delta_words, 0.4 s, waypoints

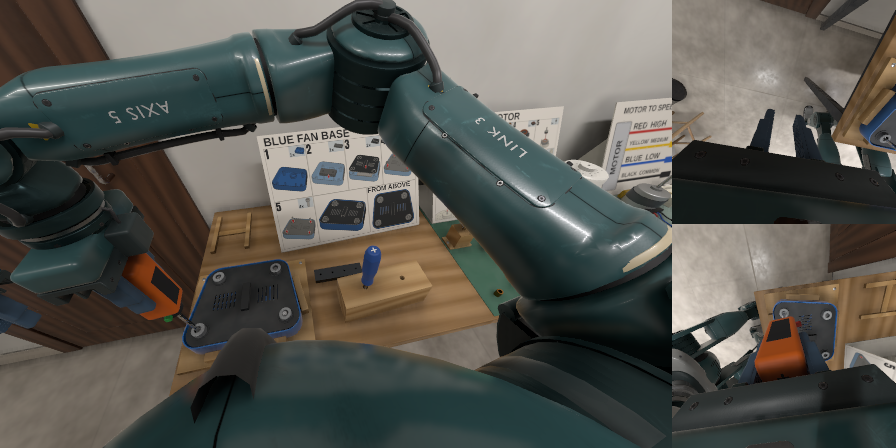R -253 274 149, -2 100 0, -30 -1 95, 42. L -502 356 134, -1 100 -1, 98 1 21, 27. Base. Head -19 46. Camera 500, 0 72 70, 100 0 0

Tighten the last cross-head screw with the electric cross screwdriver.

R right 56 up 25 away 10 cw 1 close 11 L right 0 B500500500 E501500
